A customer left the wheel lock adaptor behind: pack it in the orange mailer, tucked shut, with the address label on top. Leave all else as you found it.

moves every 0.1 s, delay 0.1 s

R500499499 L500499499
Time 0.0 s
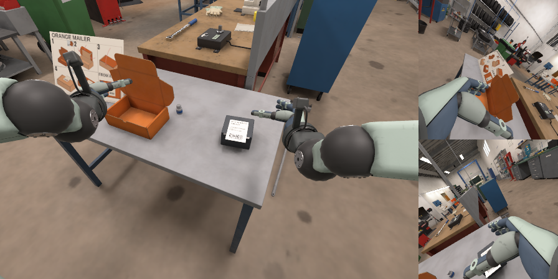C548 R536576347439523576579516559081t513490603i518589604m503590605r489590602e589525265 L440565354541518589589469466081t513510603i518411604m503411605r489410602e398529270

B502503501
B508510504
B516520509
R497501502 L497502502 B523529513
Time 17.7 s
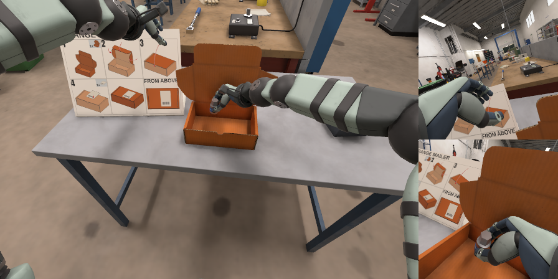C548 R503602378441580509500488599023t513520604i517555605m504555605r490550602e571546291 L466549389540575552535540415035t513485604i518437605m503437605r490436602e419523283

R501534498
R501527498
R500520498 L500498498
R500514499
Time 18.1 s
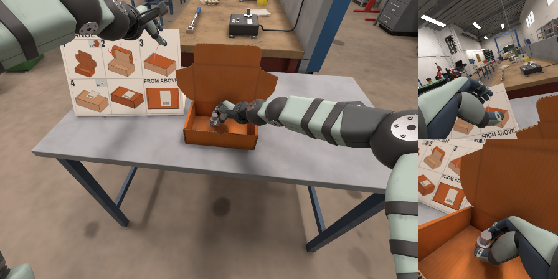C548 R503615378441580509499488599023t513520604i517555605m504555605r490550602e571552294 L466549389540575552535540415035t513485604i518437605m503437605r490436602e419523283

R501507499
hold
hold
hold
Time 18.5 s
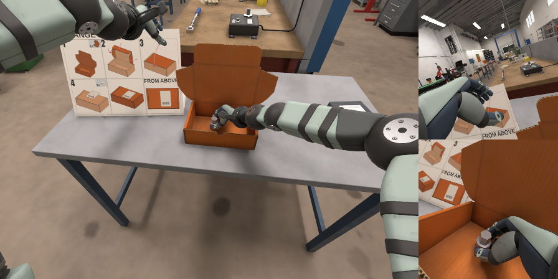C548 R503617378441580509499488599023t513520604i517555605m504555605r490550602e571554295 L466549389540575552535540415035t513485604i518437605m503437605r490436602e419523283

R501499499t502515496i500490497m500496498
R501498499t500505499i500496499m500499499
R500497499t500499500i500501500m500501500
R500494499r500501500
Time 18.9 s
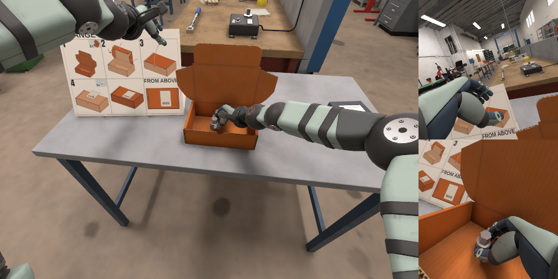C548 R504617378441580509500488599025t513519605i517556605m503555605r490550602e570553295 L466549389540575552535540415035t513485604i518437605m503437605r490436602e419523283

R500482499i500501500m500501500r500502500
R501469498t500500499i500501500m500501500
R503459497500502501500t500497500i500503500m500503500r500504500
R505456496499505502500t500495500i500506500m500507500r500509500
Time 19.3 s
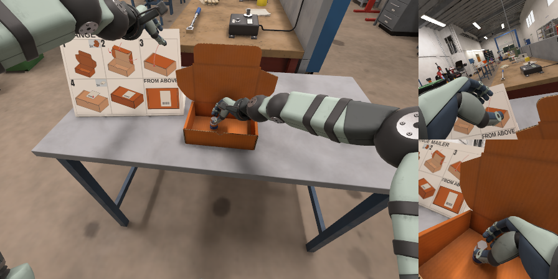C548 R504605378441580510501488599027t513518604i517558605m504557605r490552602e571547292 L466549389540575552535540415035t513485604i518437605m503437605r490436602e419523283

R510467493497509503500t500497500r500510500
R514483490495513504500r500509500
R515492489495515505500e511494493
R515496489495516505500i501501500
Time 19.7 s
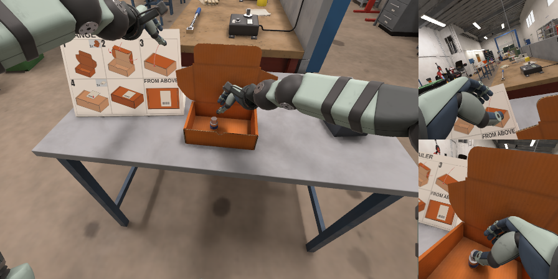C548 R509595375438577516520495598036t513515604i517563605m504563605r490563602e575540287 L466549389540575552535540415035t513485604i518437605m503437605r490436602e419523283

R516498489495516505500
R515498489496515505500
R514498489496515506500
R515498489495516506500
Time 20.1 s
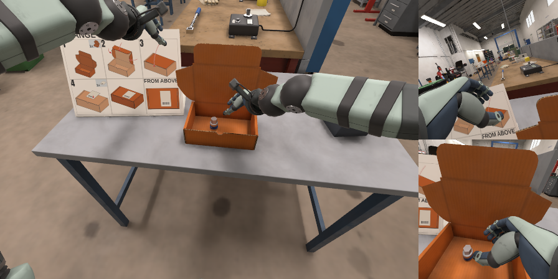C548 R515594371437573526542504590036t513515604i518564605m504563605r490564602e579537284 L466549389540575552535540415035t513485604i518437605m503437605r490436602e419523283

R516499489495516505500
R515498489495515505500 L503499499500500501500
R514498489495515505500 L514499500499503505500
R514498489495516505500 L527499502499506509500
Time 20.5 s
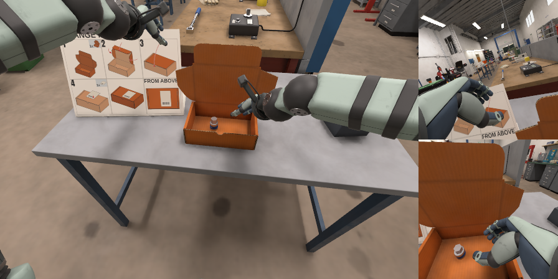C548 R522594367438570536562516577036t513515604i518564605m504563605r490564602e580535281 L469549389539577551532540414035t513485604i518437605m503437605r490436602e422522284

R515498490495516505500 L538499503499508512500
R515499490495515505500 L545498504499509514500
R515500490495515505500 L548499504499510515500e543502514
R514501491495516505500 L547499503499510515500
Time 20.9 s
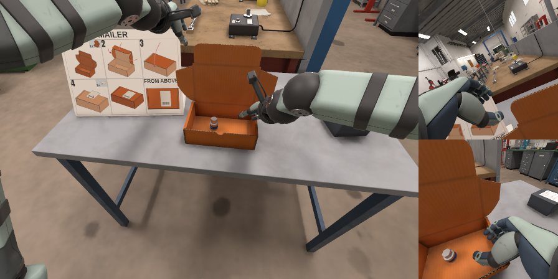C548 R529594363442568545577527558036t513515604i518564605m504563605r490564602e579532280 L486549391528585545512543411035t513485604i518437605m503437605r490436602e438521288

R512502493495516505500 L541499503500509514500
R510504494495515505500 L536499502500508512500
R509506495495515505500 L528499501500506509500
R509508496495515505500 L520499501500504507500
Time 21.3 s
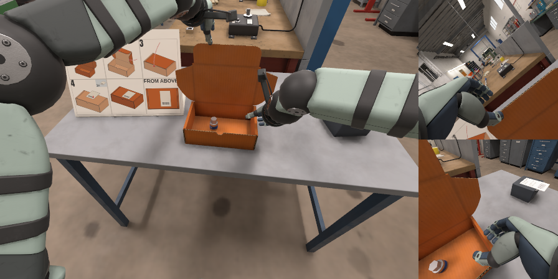C548 R534596361448567553585538536036t513515604i518564605m504563605r490564602e577532280 L502549393517589541493543410035t513485604i518437605m503437605r490436602e454523291

R507507497496513504500 L510499500
R506506498497511504500 L502499499500501501500
R504505498497508503500
R503503498498506502500
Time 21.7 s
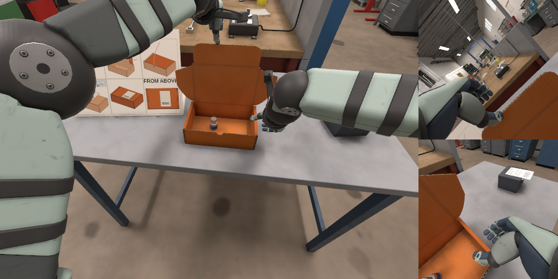C548 R537599360453567557587545519036t513515604i518564605m504563605r490564602e576533282 L505549393515590541489542410035t513485604i518437605m503437605r490436602e458524291

R501501499
R500500499500501500500
hold
hold
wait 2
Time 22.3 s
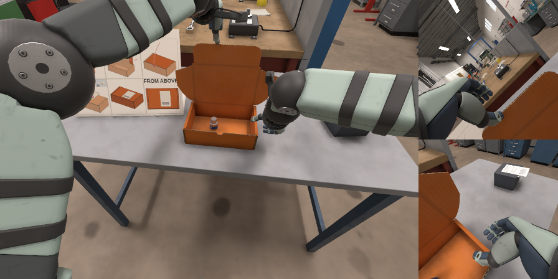C548 R537600360454567558588545516036t513515604i518564605m504563605r490564602e575533282 L504549393515590541489542410035t513485604i518437605m503437605r490436602e458524291

L499500499
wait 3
R498507499t500503500i500497500m500497500r500496500e499508506 L497507496t500497500i500503500m500503500r500504500
R496514500t500505500i500496500m500495500r500495500 L496515494t500495500i500505500m500505500r500505500
R497517502500501500500i500496500r500495500 L497519496i500505500r500505500
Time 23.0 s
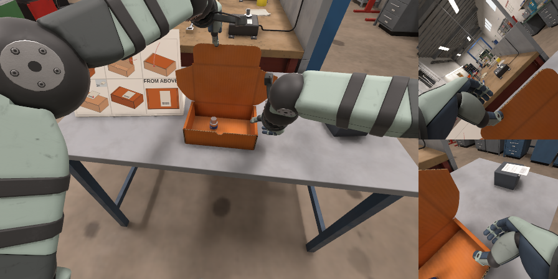C548 R537603360454567558588545516032t513517604i518562605m504561605r490561602e575535284 L504553392515590541489542410031t513483604i518439605m503439605r490439602e455524291

R499517504t500504500i500496500m500495500r500495500 L498519498t500496500i500505500m500505500r500505500
R500515504t500503500i500496500m500495500r500495500 L499517499t500496500i500505500m500505500r500505500
R501512502t500503500i500496500m500495500r500495500 L500514499t500496500i500505500m500505500r500505500
R501506500t500503500i500496500m500495500r500494500 L500508499t500496500i500505500m500505500r500505500
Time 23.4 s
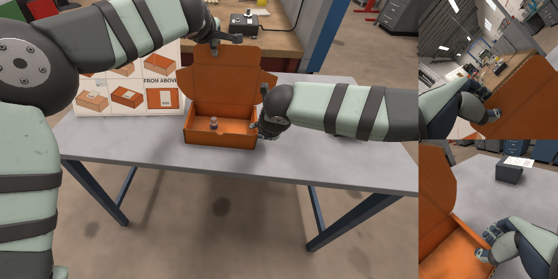C548 R537609362455567559588545515022t513521604i518557605m504555605r490555602e574539287 L504560392515590541489542410020t513478604i518446605m503445605r490445602e453525292

R500501499t500503500i500496500m500495500r500495500 Lt500496500i500505500m500505500r500505500
Rt500504500i500496500m500495500r500494500 Lt500496500i500505500m500505500r500505500
Rt500504500i500496500m500495500r500494500 Lt500496500i500505500m500505500r500505500
Rt500502500i500496500m500499500r500496500 Lt500495500i500506500m500505500r500505500
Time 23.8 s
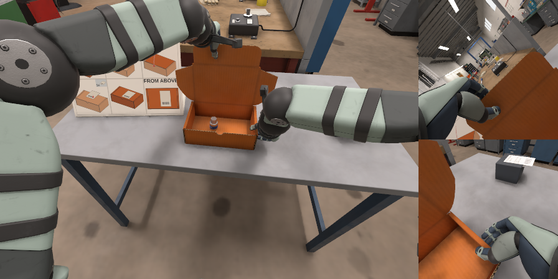C548 R537610362455567559588545515015t513524604i518552605m504550606r489549603e574539287 L503561392515590541489542410009t513473605i518451606m504451605r490451602e453525292

Rt500499500i500496500m500500499r500500499 Lt500495500i500506500m500505500r500505500
Ri500495500 Lt500495500i500505500m500505500r500505500
Ri500495500 Lt500499500i500502499m500501500r500504500
Rt500503500i499500500 Lt501491497i499506497m500501499r500505500
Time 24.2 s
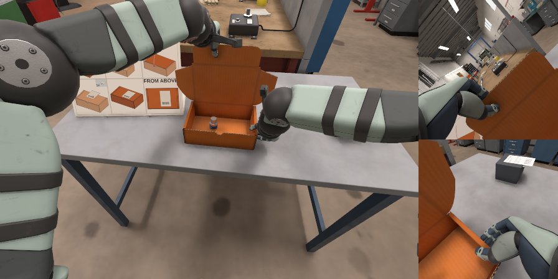C548 R537610362455567559588545515014t513522605i518548606m504550605r489549602e574539287 L503561392515590541489542410003t513471605i518455606m503457605r490457603e453525292

Rt501511497i499496498m500498499r500499500 Lt502482493i499511495m500502498
Rt501519494i499492496m500496498r500498499 Lt503476489i499511494m500504497
Rt502522492i500488495m500494498r500497499 Li500508496r501504498
Rt502520493 Lt502478491r501505497
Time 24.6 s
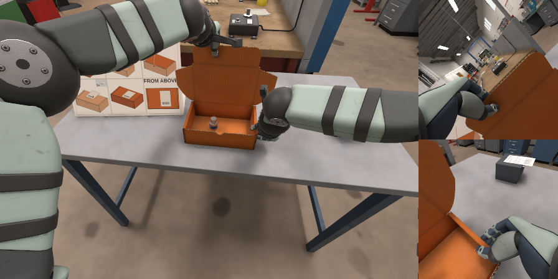C548 R537610362455567559588545515010t513526604i518547605m503550604r489549602e574539287 L503561392515590540489542410000t513469604i517458605m503457604r489458603e453525292

R501499500 L500499496505500499500t502480492i499509496r501506497
R502499500i498490496r501497499 L501500493511500498500m501504498
R503499501 L503501492515500498500
R505500503 L504503492517500498500
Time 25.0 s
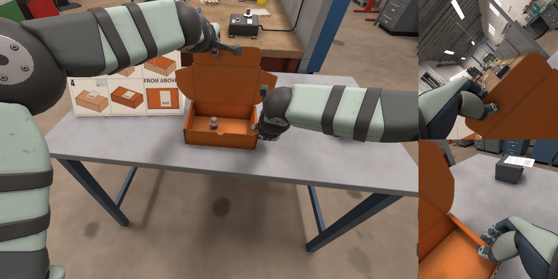C548 R538610363456568559588544515010t513526604i517547605m503550605r490549602e574539287 L504561390517584552490554416000t513469604i517458605m504457604r489459603e450523291

R508500504 L506503493518500497500
R509500505 L508504494519500497500
R510500505 L509505495519500498500
R510500505 L509506496519500498500
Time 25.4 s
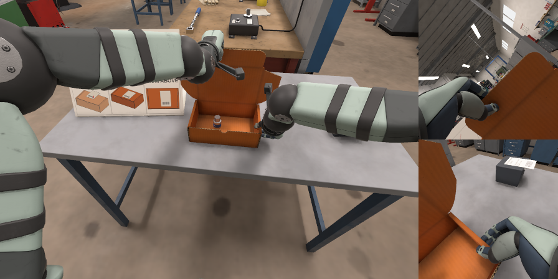C548 R541610366456568559588544515010t513526604i517547605m503550605r490548602e576540287 L507562388519566573492575434000t513469604i517457605m504458604r489459603e450523291

R510500505 L510507497519500498500
R510500506 L510508498519499497500
R510500505 L509510498519499497500
R509500505 L509512498519500498500
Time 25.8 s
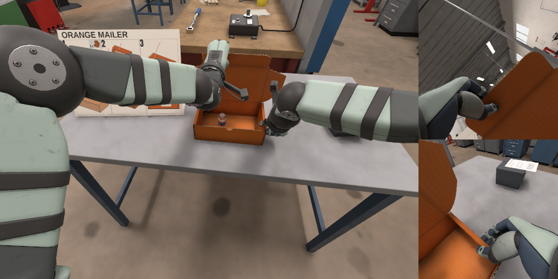C548 R546610368456568559588544515010t513526604i517547605m503550605r490548602e578541287 L511564388521542588495591458000t513469604i517457605m504457604r489458603e456528295

R508500504 L508514499518500498500r502507497
R506500503 L507516499515500498500
R505501503 L505519495511500499500
R503500502 L503519492507500499500t502483492i500511495r502509495
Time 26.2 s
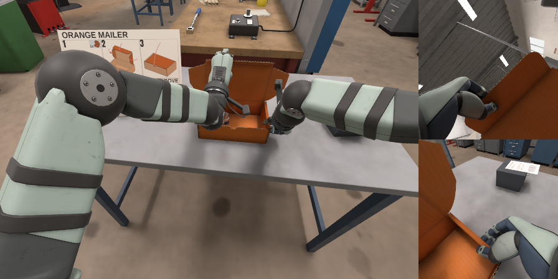C548 R549610370456568559588544516010t513526604i517547605m503550605r490548602e579542287 L513568387522520596497598480000t513467604i517457605m504456604r489457604e462536300

R502500501 L502514495503500499500
L502509499
Rt502519493m501493497 Li500509496r502508496
hold
